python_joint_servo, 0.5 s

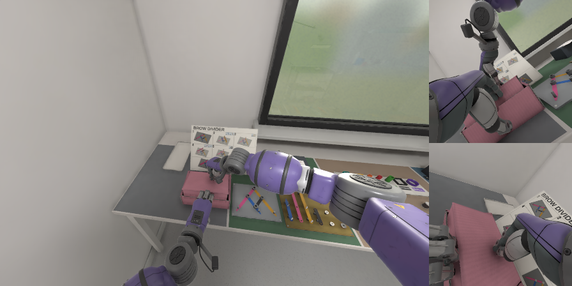R joints 82 24 -85 81 47 -42 27, 553 21 103, 3 3 -100, 76 65 5, 0, tips 13 47 123, 23 49 125, 4 51 126, -13 51 121. L joints 13 21 -41 109 -58 -35 72, 432 34 80, 61 -12 -78, -77 15 -62, 54, tips 15 -13 124, 21 -82 126, 4 -81 126, -13 -82 122. Torso joints 469. Base. Camera 153 3 635, 77 3 -64, 3 -100 0
right.servo_j([1.428, 0.414, -1.488, 1.422, 0.820, -0.735, 0.479])
right.gripper.move(0.000)
right.move_thumb(0.013, 0.047, 0.123)
right.move_index(0.023, 0.049, 0.125)
right.move_middle(0.004, 0.051, 0.126)
right.move_ring(-0.013, 0.051, 0.121)
left.servo_j([0.219, 0.361, -0.721, 1.895, -1.005, -0.612, 1.258])
left.gripper.move(0.054)
left.move_thumb(0.015, -0.013, 0.124)
left.move_index(0.021, -0.082, 0.126)
left.move_middle(0.004, -0.081, 0.126)
left.move_ring(-0.013, -0.082, 0.122)
torso.move(0.469)
base.move(0.000, 0.000, 0.000)

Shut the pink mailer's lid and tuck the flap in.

right.servo_j([1.401, 0.393, -1.499, 1.364, 0.819, -0.699, 0.453])
right.move_thumb(0.018, 0.064, 0.116)
right.move_index(0.020, 0.038, 0.121)
right.move_middle(0.004, 0.044, 0.122)
left.servo_j([0.203, 0.401, -0.749, 1.982, -0.868, -0.700, 1.144])
left.gripper.move(0.055)
left.move_index(0.021, -0.081, 0.126)
left.move_middle(0.004, -0.083, 0.125)
